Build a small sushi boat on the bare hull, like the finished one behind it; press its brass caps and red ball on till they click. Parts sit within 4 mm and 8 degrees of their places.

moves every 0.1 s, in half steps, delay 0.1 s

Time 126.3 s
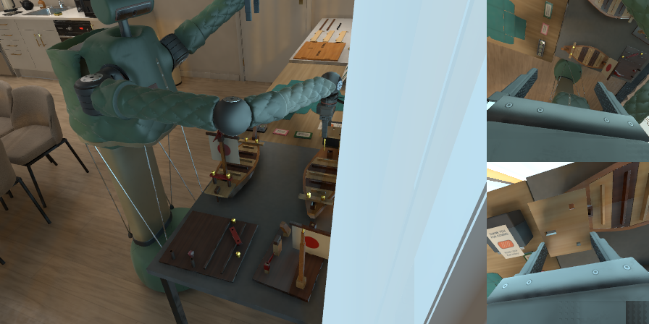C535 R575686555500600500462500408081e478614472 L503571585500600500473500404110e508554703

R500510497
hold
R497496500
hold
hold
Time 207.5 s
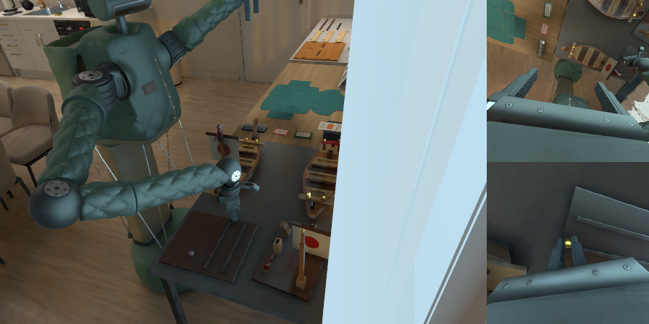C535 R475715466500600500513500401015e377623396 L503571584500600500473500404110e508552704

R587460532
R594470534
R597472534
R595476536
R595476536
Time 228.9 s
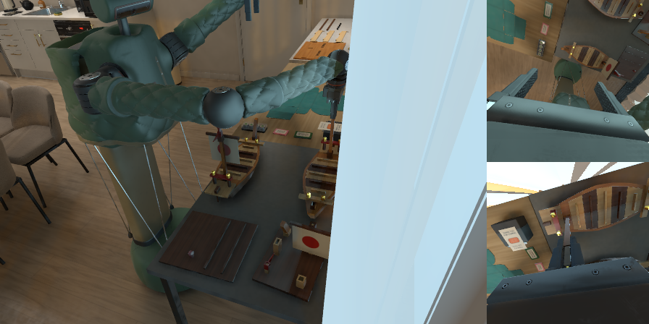C535 R576660539500600500462500408011e473602464 L503571585500600500473500404110e508553704

R496504498
R496512498
R496518498
R496520498497500500500
R496516498
R496510498
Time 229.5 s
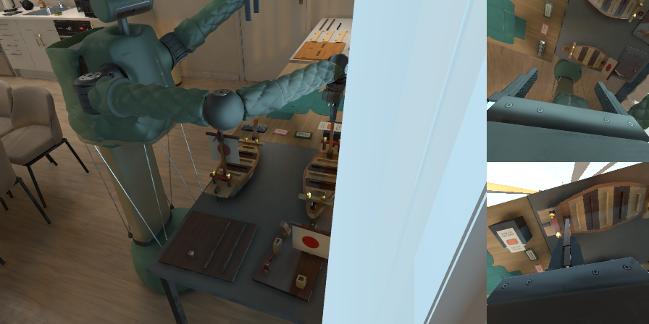C535 R576664539500600500462500407011e473604463 L503571585500600500473500404110e508553704

hold
hold
hold
R496496498498500501513
hold
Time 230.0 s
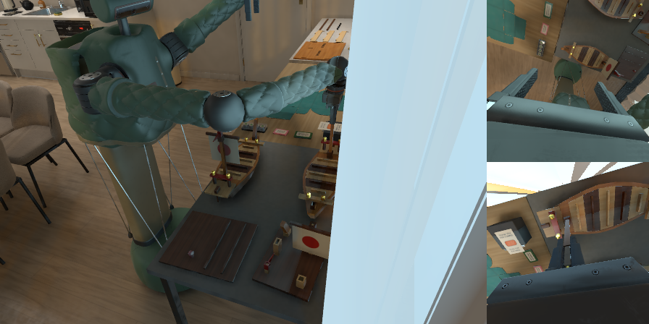C535 R575666539500600500462500407011e473605463 L503571585500600500473500404110e508553704

hold
hold
R497490500
R497478500
R497456500
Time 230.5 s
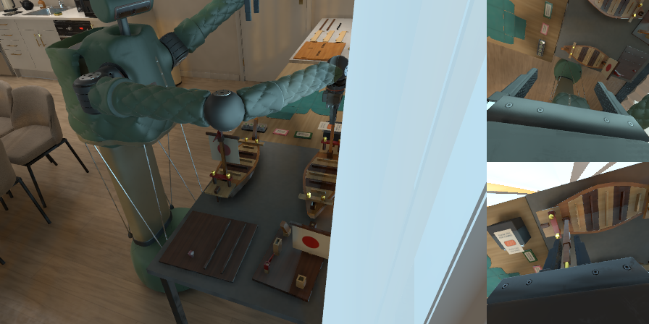C535 R575665539500600499462499408024e474604464 L503571585500600500473500404110e508553704

R497432500
R497418500502500499522
R496414498
R492432483
R484456459
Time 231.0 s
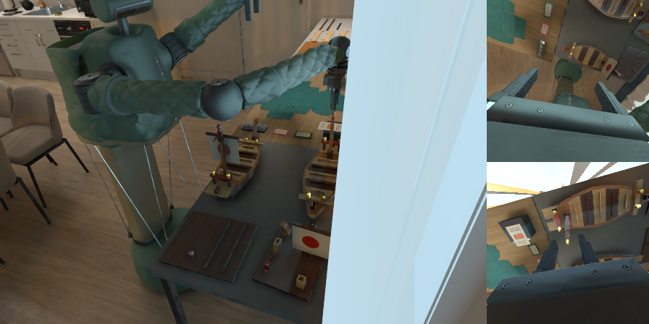C535 R575646539500600499462500407047e473596464 L503571585500600500473500404110e507553704

R475480434e478492464
R469500413e468504449
R464512404500502500500
R463522402
R464526404500502500500
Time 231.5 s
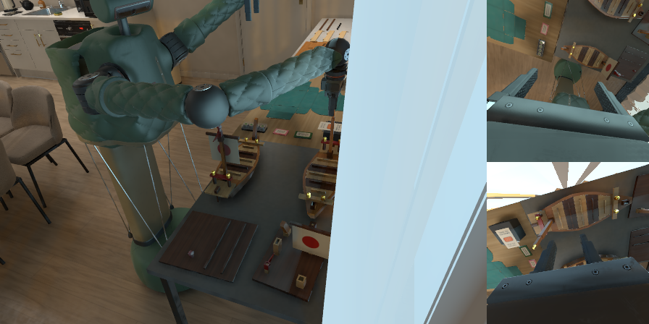C535 R568645519500600499461500408046e464593450 L503571584500600500473500404110e508553704

R464528404500502500500
R464528407
R463530402500502500500
R464528404500502500500
R465528401500504500500
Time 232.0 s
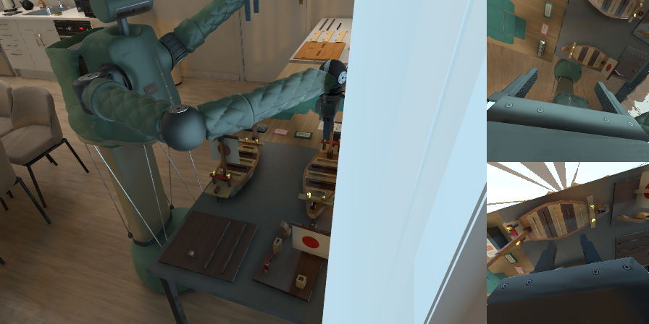C535 R560654493500600500460500408046e450599433 L503571585500600500473500404110e507553704

R464528404e457520460
R466528405500502500500e461518465
R466526405500502500500e459522466
R464528404500502500500e457524467
R463528402500502500500e460522470
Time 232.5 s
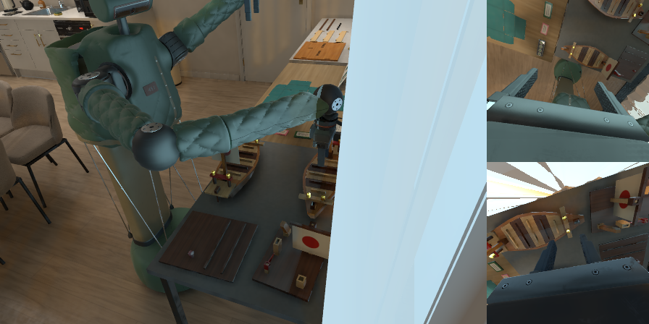C535 R551662467500600500458500409046e435603419 L503571585500600500473500404110e507553705

R464528404500502500500e462522473
R464528404500502500500e461524475
R464528404500502500500e466522478
R467528410500502500500e468522481
R468530409500502500500e467522483
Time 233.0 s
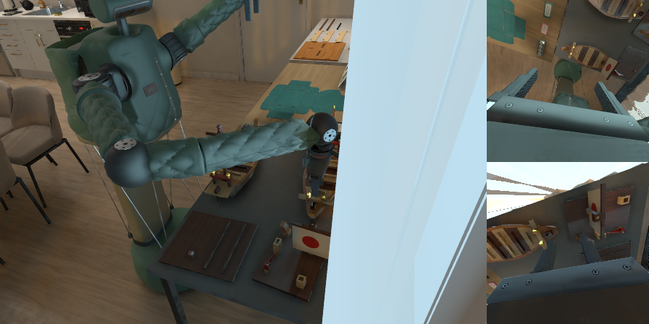C535 R542670441500600500456500410046e420607410 L503571584500600500473500404110e507553704

R471534419500502500500e476520488
R477536440
R485530461
R491520482
R495512494
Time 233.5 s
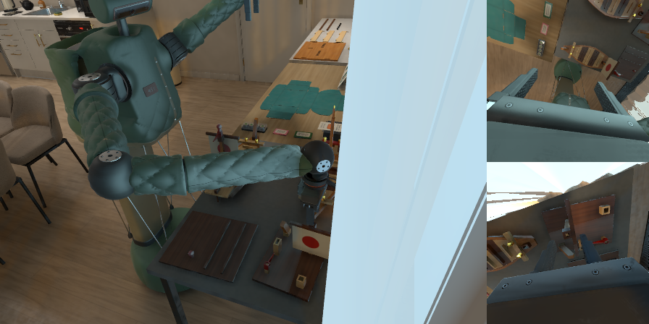C535 R536680424500600500455500411046e411611405 L503571584500600500473500404110e507553704

hold
hold
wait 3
R498498504
hold
hold
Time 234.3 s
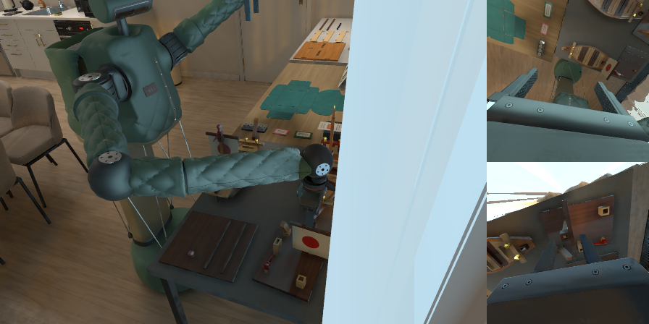C535 R536681424500600500455500411046e410612405 L503571584500600500473500404110e507553704

hold
R498496501
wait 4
R498508501500502500500
R498520501
R498532501500502500500
R498536501
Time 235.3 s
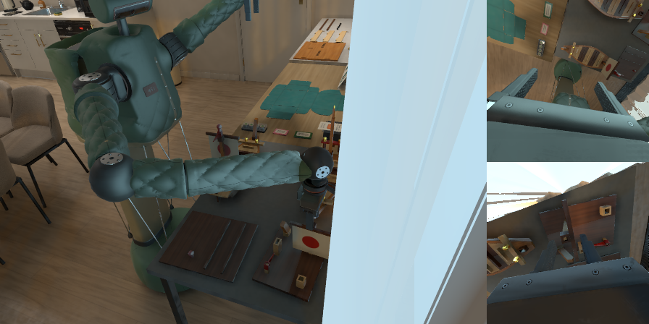C535 R536684424500600500454500411046e411613405 L503571584500600500473500404110e507553704

R498528501500502500500
R498518501
R498506501
hold
R498496501499500498460
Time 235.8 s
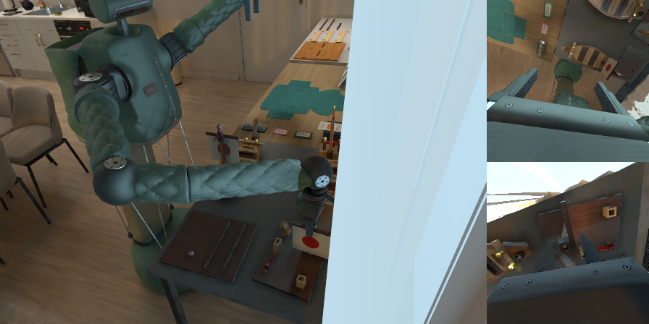C535 R536691424500600500453500412046e411616406 L503571584500600500473500404110e507553704

R498496501499500498460
R498496501500500500460
R498496501500500500462
hold
hold
hold
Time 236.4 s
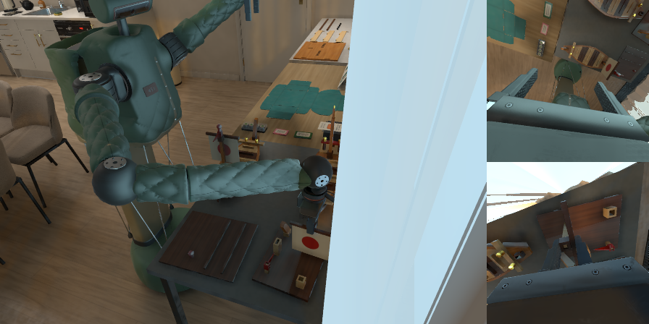C535 R536691424500600500453500412027e411616406 L503571584500600500473500404110e507553704

hold
R498484501
R498468501
R498448501
R498432501
R498412501
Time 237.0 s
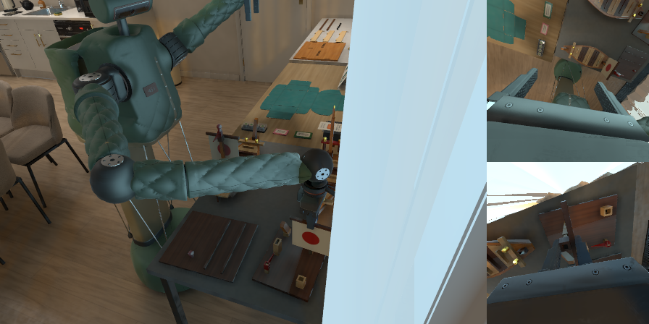C535 R536683423500600500453500412027e411614405 L503571584500600500473500404110e507553704

R497398502e513460508 Le508504491
R498390501
R499398506
R505412519
R512430539
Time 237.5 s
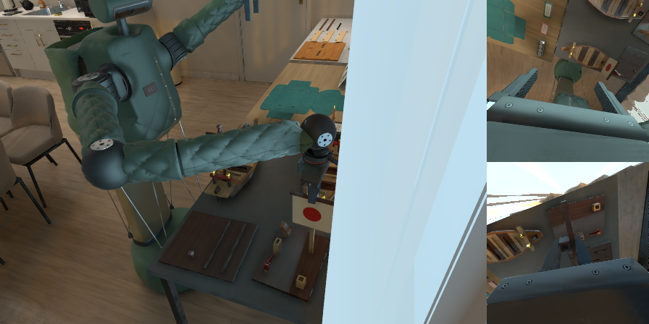C535 R536657424500600500453500412027e410603405 L503571584500600500473500404110e507553704

R521450567500498500500
R530462593
R534474607500498500500e569486538
R533482606500498500500
R533484606500498500500
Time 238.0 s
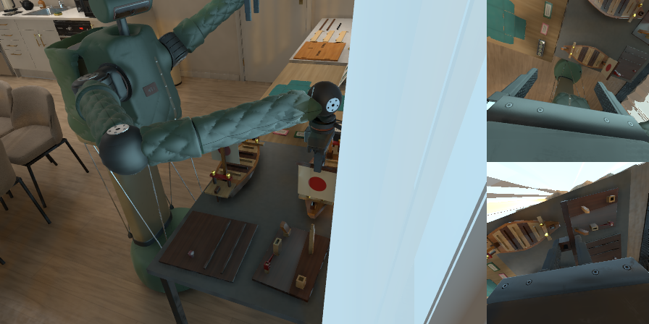C535 R544647445500600500454500411027e420598411 L503571584500600500473500404110e507553704

R532486609500496500500
R534488607
R532488604502498499500e573494553
R532486604502498499500
R532486604
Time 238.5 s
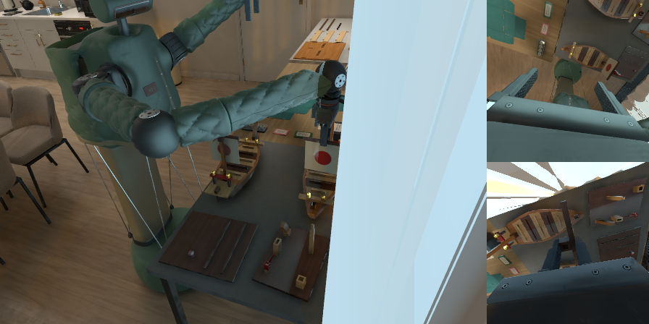C535 R553644474500600500457500410027e436595421 L503571584500600500473500404110e507553704

R533488606500496500500
R533488603
R533486606500496497500
R532486601
R530486603e567494577
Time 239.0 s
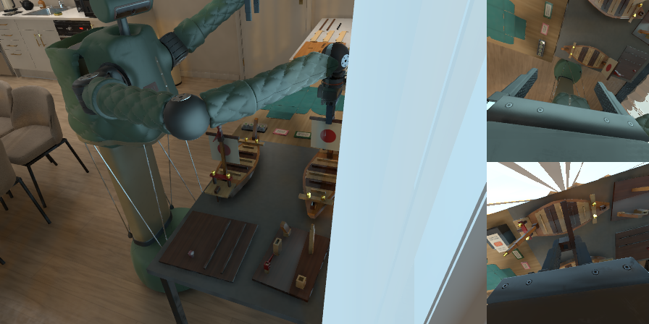C535 R563641503501600500459500409027e452593436 L503571585500600500473500404110e507553704

R531486600500498500500
R530488603
R532494601500498500500
R526502583
R520510565502498499500
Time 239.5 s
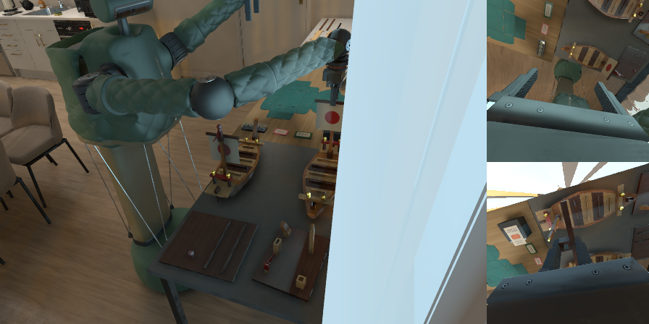C535 R573639531500600499461500408027e467590456 L503571585500600500473500404110e507553704

R510514540
R502514519
R498506504
hold
hold
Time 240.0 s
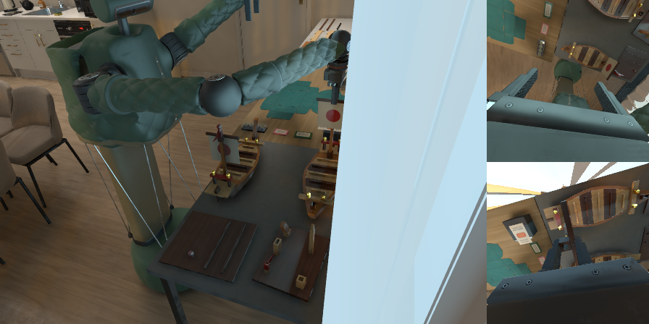C535 R576643539501600500461500408027e472593464 L503571584500600500473500404110e508553703

hold
hold
R496496498
R494496495
hold
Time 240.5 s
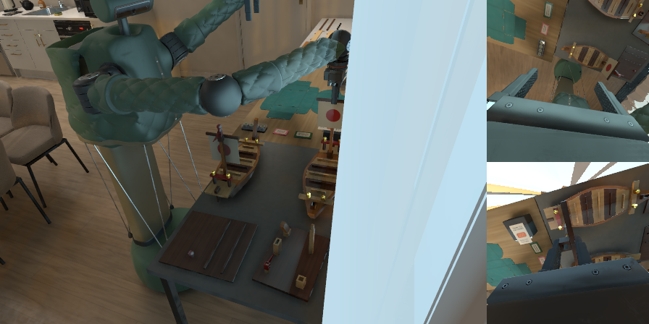C535 R575643539501600500461500408027e472593464 L503571585500600500473500404110e507553704

hold
hold
hold
hold
hold
hold
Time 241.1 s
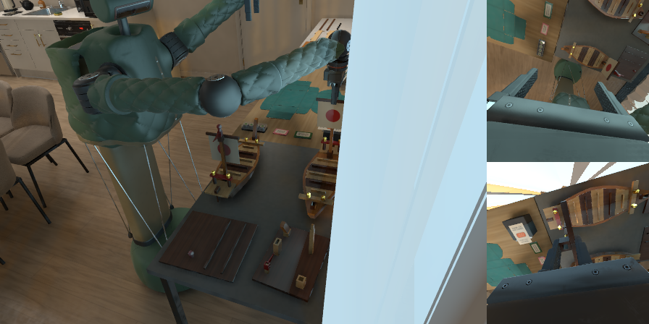C535 R575643538501600500461500408027e472593463 L503571585500600500473500404110e508553704

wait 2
R496504498498500501500
R496510498
R497512500500500503500
R497510500
R497508500
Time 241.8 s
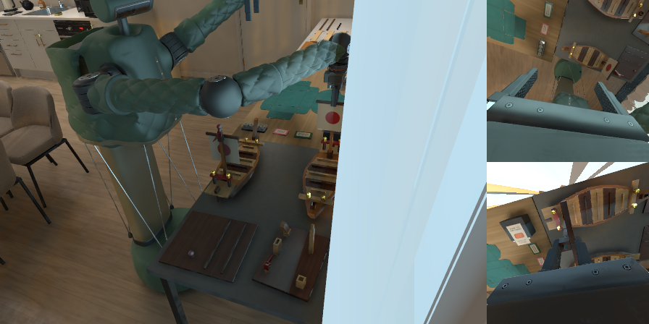C535 R575645538499600499461499408027e472594464 L503571585500600500473500404110e508553704

R497506500
R496502498
hold
hold
hold
R497506500
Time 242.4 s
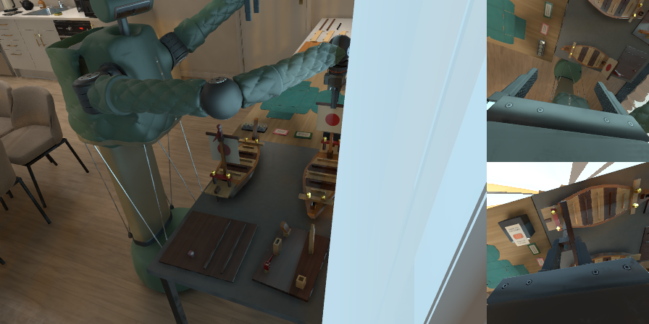C535 R575647538499600500461499408027e473595464 L503571585500600500473500404110e508553704

R497518500
R497530500
R497534500
R497534500
R497530500
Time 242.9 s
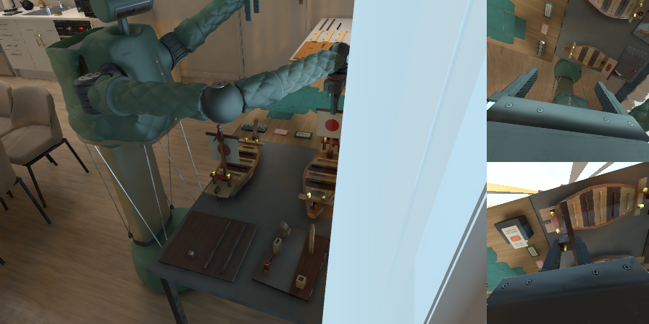C535 R575654538499600499461499408027e473598464 L503571585500600500473500404110e508553704

R496522501
R496510501
R496502498
hold
hold
